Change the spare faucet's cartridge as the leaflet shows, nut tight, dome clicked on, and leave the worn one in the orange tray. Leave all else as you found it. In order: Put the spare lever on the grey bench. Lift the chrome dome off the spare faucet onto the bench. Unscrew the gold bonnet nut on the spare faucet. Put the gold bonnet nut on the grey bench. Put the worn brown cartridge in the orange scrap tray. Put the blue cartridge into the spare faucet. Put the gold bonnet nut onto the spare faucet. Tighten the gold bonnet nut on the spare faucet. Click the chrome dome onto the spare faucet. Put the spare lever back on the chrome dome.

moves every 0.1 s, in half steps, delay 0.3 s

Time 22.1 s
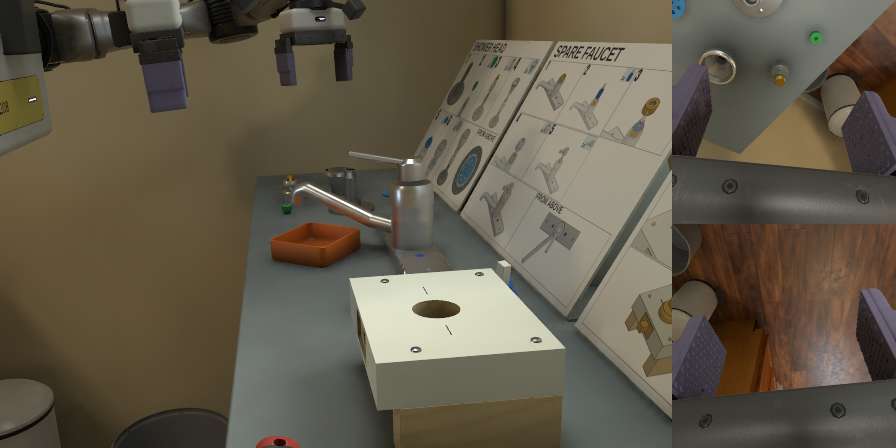C516 R453520450506600505519504402094e422490373 L492522541504600494415500447094e448492612

hold
R504500501
R518502506501502496500
R540504513501504489500
R565506521502508483500
R588508530504510476500
R609512539504510468500
R622514544503510464500
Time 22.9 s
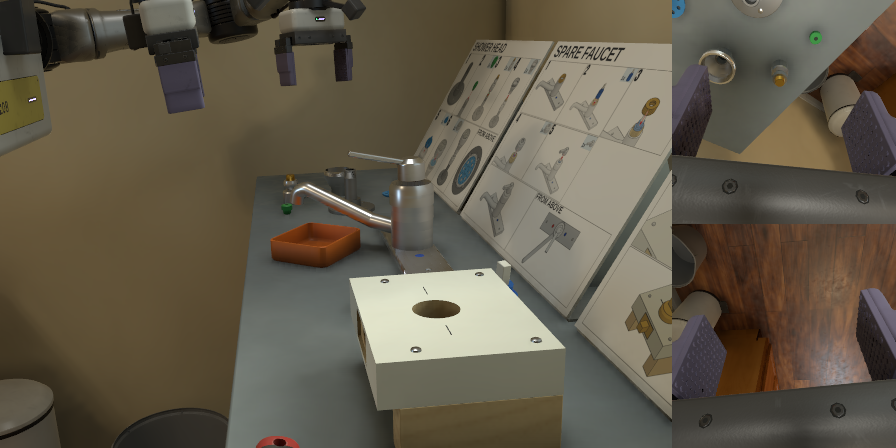C516 R462521453513599506516504401094e426491375 L492522541504600494415500447094e448492612

R630514550503510462500
R631514554504508458500
R625514555502506458500
R617514555502504460500
R604514554501500461500
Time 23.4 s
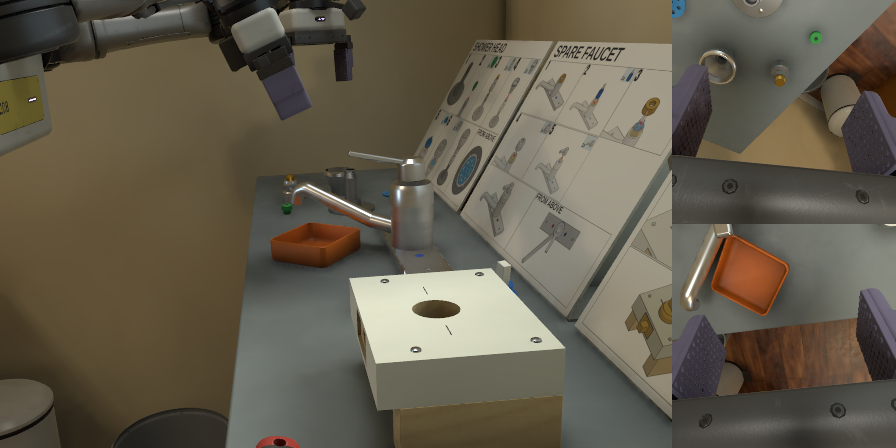C516 R491524463541591507509503400094e439493384 L492522541504600494415500447094e448492612

R585512551500498465500
R566510543499498471500
R549508533501500477500
R530506521501500485500
R513502511
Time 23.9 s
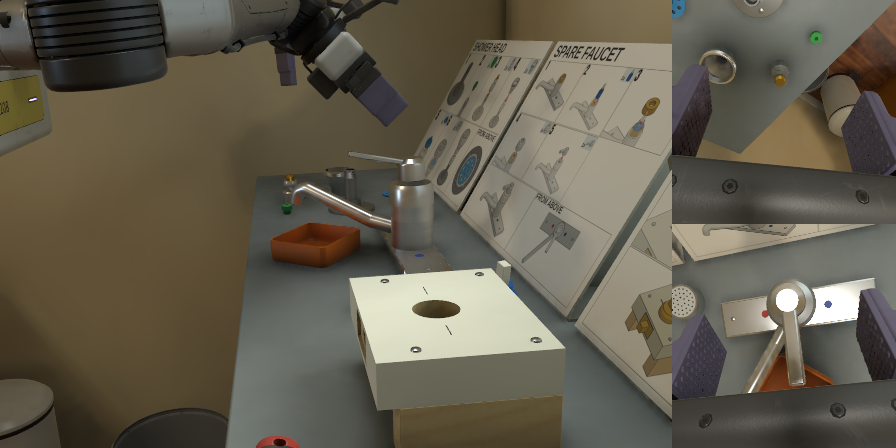C516 R520528479570571507509501400094e454500401 L492522541504600494415500447094e448492612

hold
R500500500500500498500
hold
hold
R488510493500500500460
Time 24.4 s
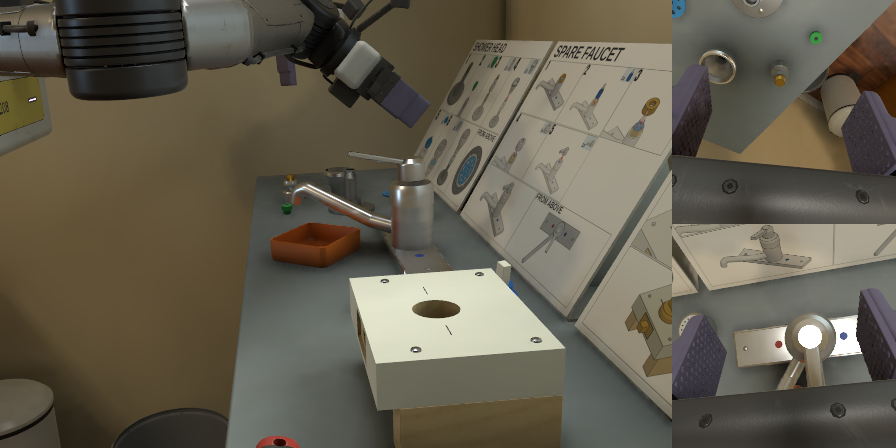C516 R524529482575566507509500400094e456502404 L492522541504600494415500447094e448492612

R475520483500500500460
R468532477500500500460
R468538479
R481542488500500500460
R495540497500500500460
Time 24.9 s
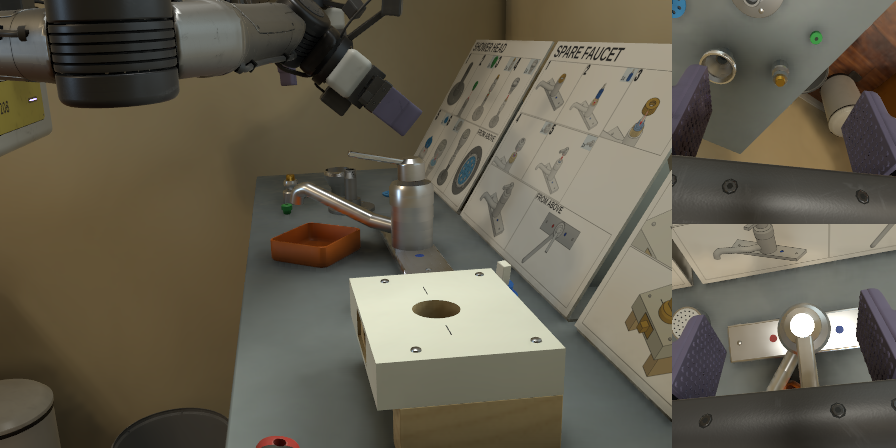C516 R520533479575565507509500400088e453504401 L492522541504600494415500447094e448492612

R500532500500500502468
R500518500
R500508498
hold
hold
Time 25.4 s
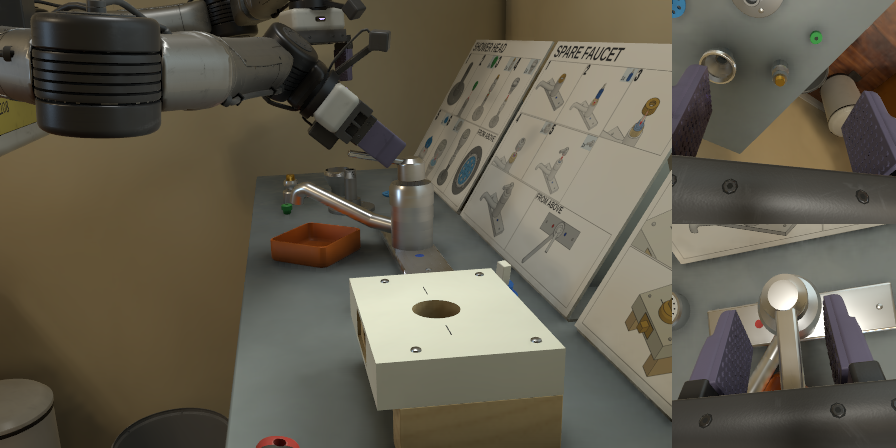C516 R517542477575566507509500400048e451509399 L492522541504600494415500447094e448492612

R500500500500500498462
hold
hold
hold
hold
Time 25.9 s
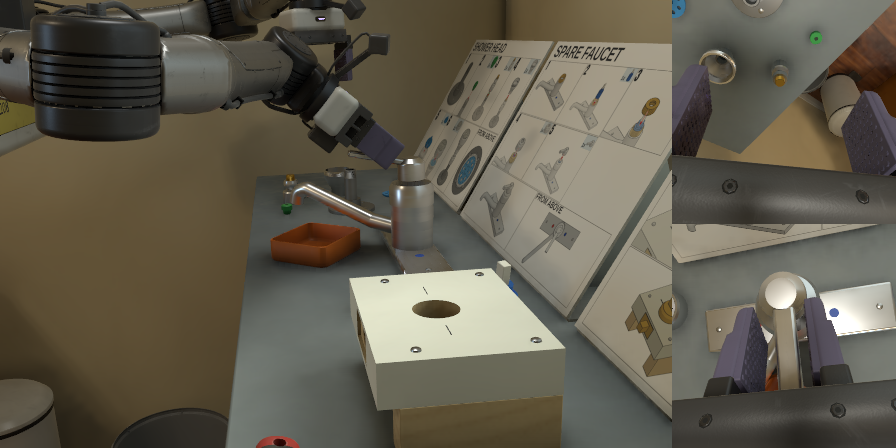C516 R517543477575565507509500400021e451510399 L492522541504600494415500447094e448492612

hold
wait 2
R500484500
R500466500
R498452499500496500500e499472496
R490454492500492500500e489468482
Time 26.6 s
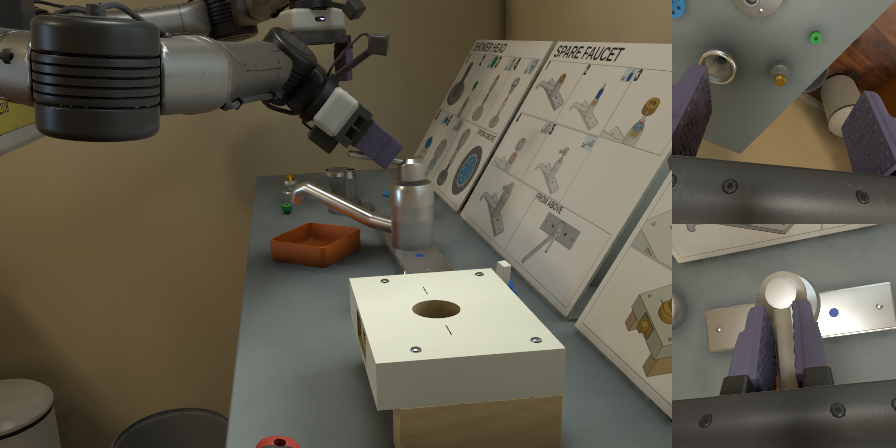C516 R517542477575565507509500400016e451509398 L492522541504600494415500447094e448492612

R470484481500482500500
R449522467500470502500
R434548459499460502500
R429558454498456500500
R427562454500454502500
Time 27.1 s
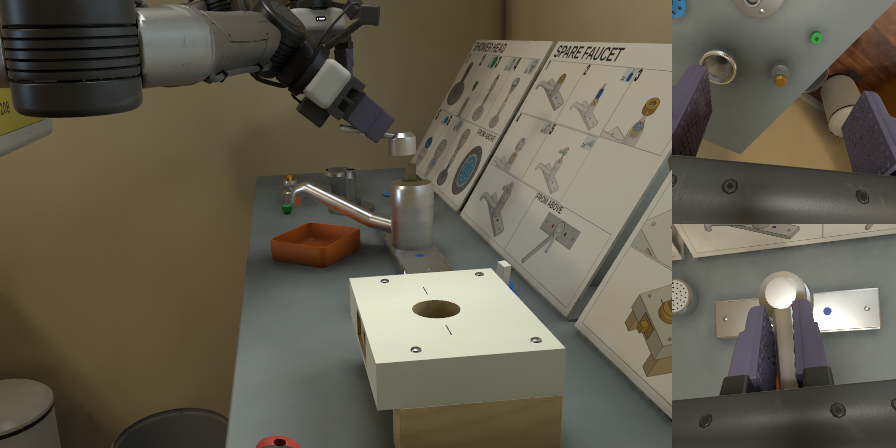C516 R513535474574566514519500402016e448504394 L492522541504600494415500447094e448492612

R426560452500454502500
R428558452498454500500
R429558454499456502500e421488456
R441556463500466502500
R461550475500474500500
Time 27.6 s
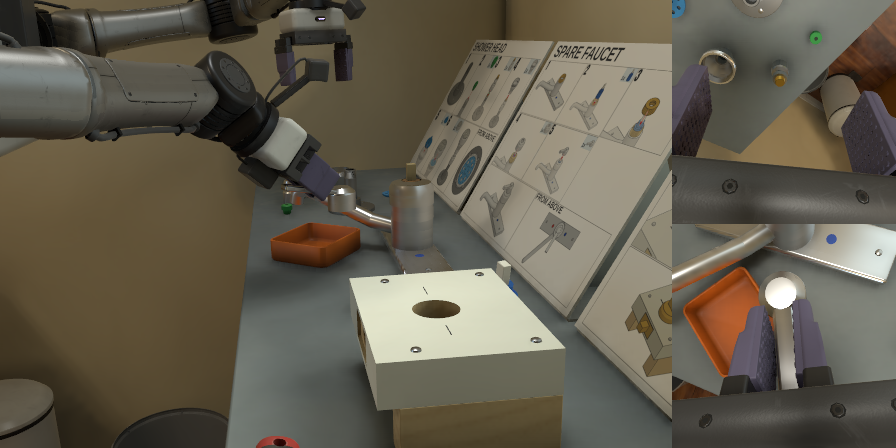C516 R493550462561567543557500418016e426508374 L492522541504600494415500447094e448492612

R478548487
R492544494500494500500
R498532499
R500518500
R502508500
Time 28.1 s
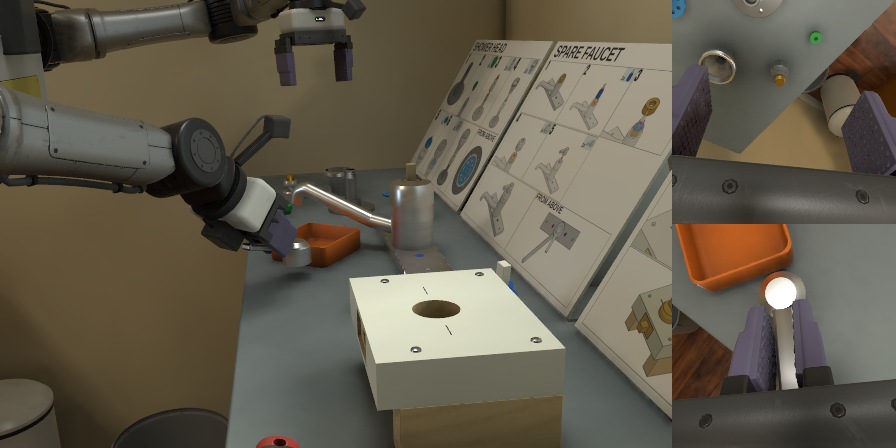C516 R481566454548567556576500435016e412508367 L492522541504600494415500447094e448492612

hold
hold
R500500500
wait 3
R500500500500500500523
hold
hold
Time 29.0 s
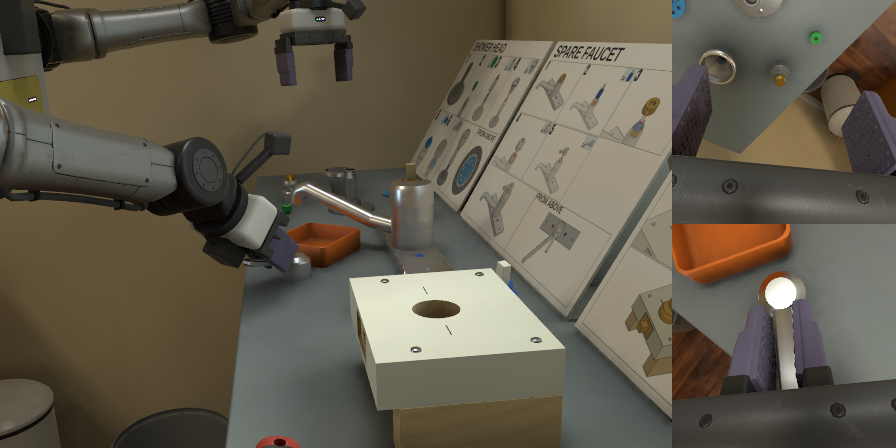C516 R481568454548567556576500435016e412509367 L492522541504600494415500447094e448492612

hold
hold
hold
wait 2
R500494500
R500482500
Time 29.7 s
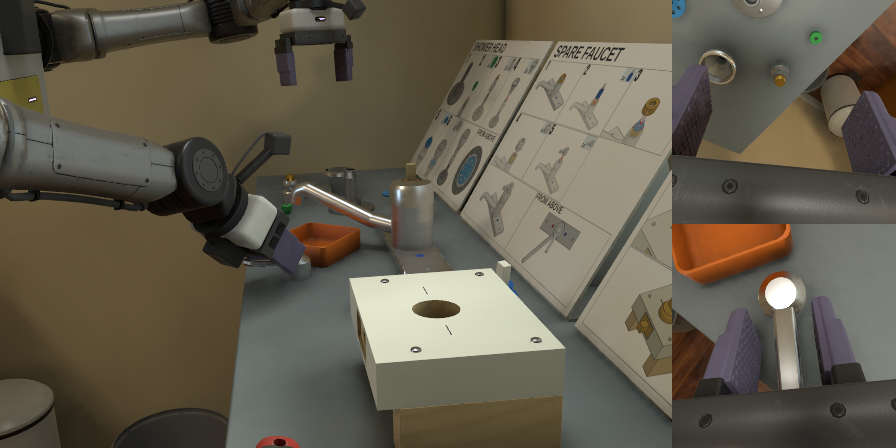C516 R481568454548567556576500435039e412509367 L492522541504600494415500447094e448492612

R502466500
R505454503500502500500
R515452509500504500539
R538458521500510500500
R560466535501516498500
R577470543501520498500
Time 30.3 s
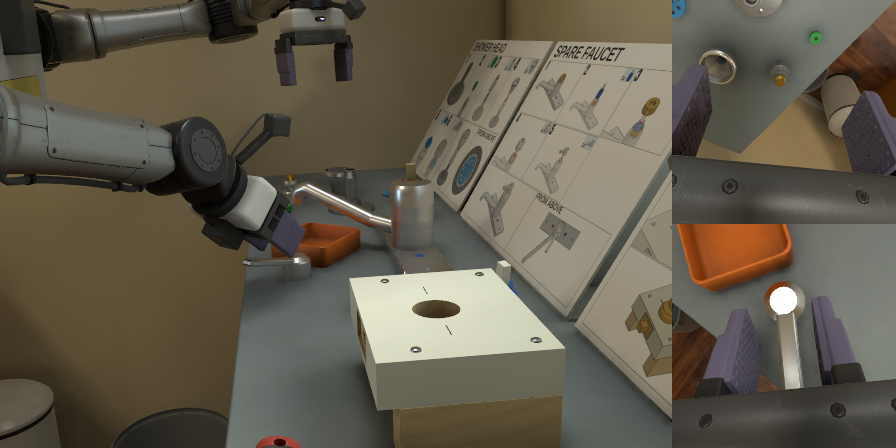C516 R482560455549567556575500434039e412507367 L492522541504600494415500447094e448492612

R584472547501524498500e579504546
R586472549503526495500e579500551
R588472546503524495500e573506554
R588472546501524498500e573510562
R583474545501524498500e567506562
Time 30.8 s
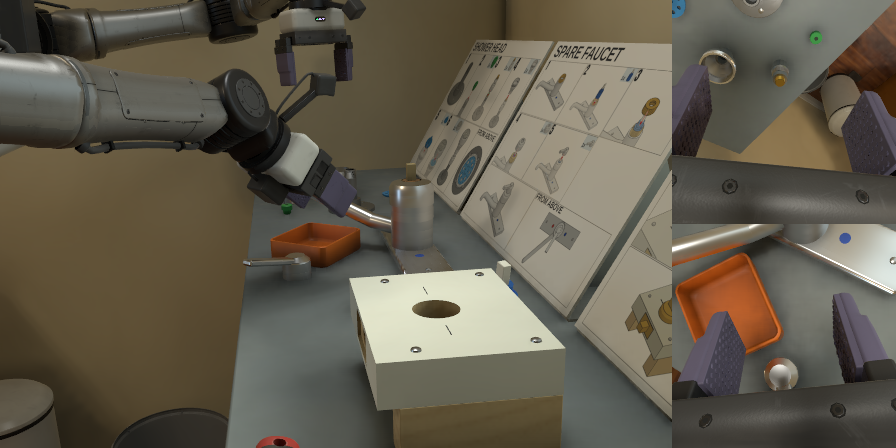C516 R501551465559566547563500422072e430508378 L492523541504600494415500447094e448492612

R579476544503524495500e561502563
R564490536501520498500
R543514522500512498500
R521534511500506498500
R507542504
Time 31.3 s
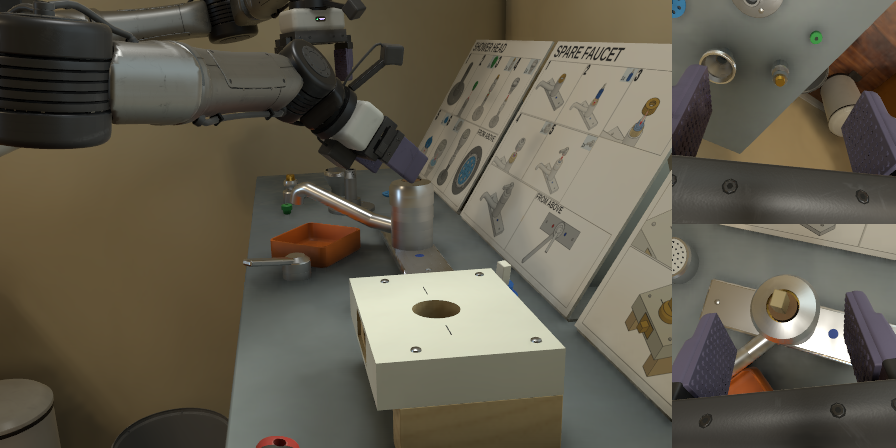C516 R523545477570563534544500410078e448509394 L492522541504600494415500447094e448492612

R502536500
R500526500
R500514500
hold
hold
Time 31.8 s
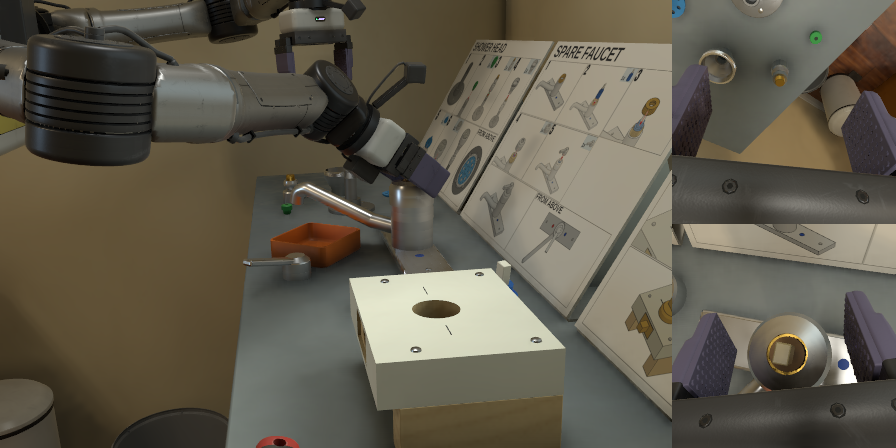C516 R528553479571563531540500408078e449515398 L492522541504600494415500447094e448492612

R500500500500500500460
R500500500500500500460
R500500500500500500460
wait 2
R500500500500500500460
R500500500500500500460
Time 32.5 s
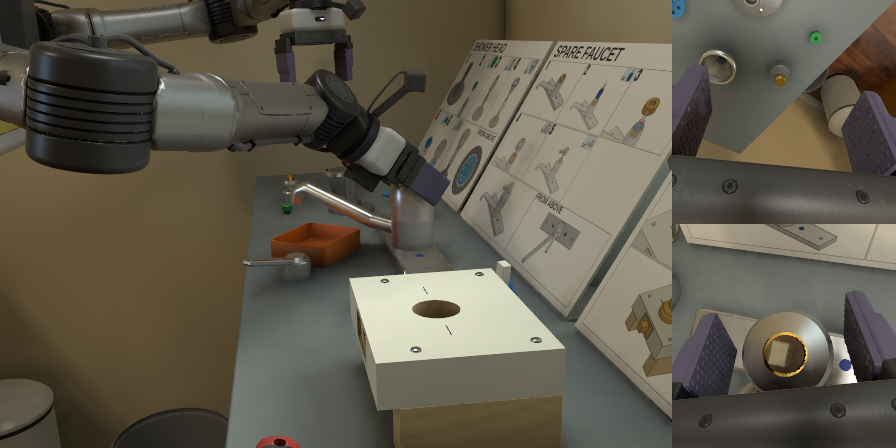C516 R528554480571563531540500408074e449515398 L492522541504600494415500447094e448492612

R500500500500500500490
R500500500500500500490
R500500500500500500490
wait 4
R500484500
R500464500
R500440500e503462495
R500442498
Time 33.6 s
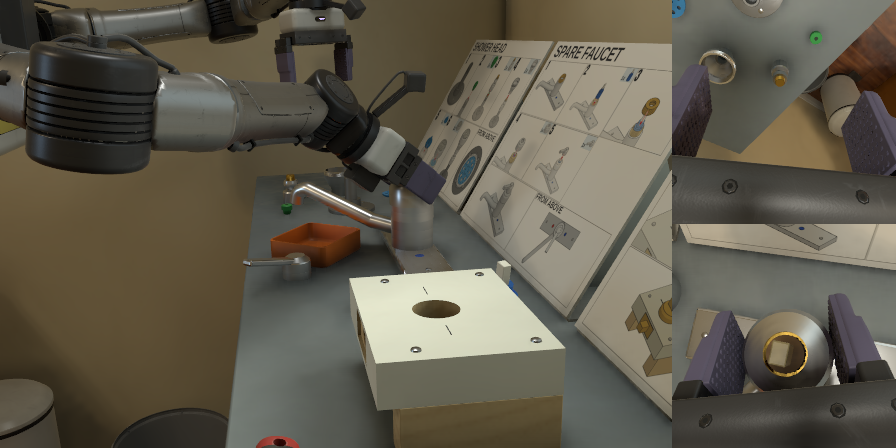C516 R528554480571563531540500408058e450515398 L492522541504600494415500447094e448492612

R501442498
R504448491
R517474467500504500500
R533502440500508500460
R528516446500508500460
